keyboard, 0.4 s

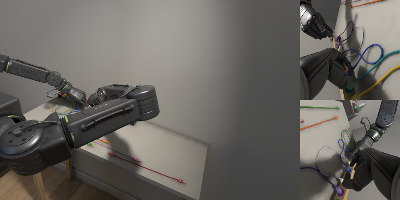R -186 569 829, 15 87 47, -93 -3 36, 10, tips 14 23 90, 14 56 92, 6 37 62, -8 34 56, -18 32 50. L -290 617 910, 20 88 44, -93 4 36, 0, tips 15 -31 92, 17 -43 92, 6 -37 62, -8 -34 55, -18 -33 50. Base. Camera 647, 8 50 86, 99 -16 0

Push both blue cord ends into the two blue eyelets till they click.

L> d2 w5 thumb 2 -14 -11 index 2 11 -11 middle 0 0 -3 ring 0 0 -3 little 0 0 -2
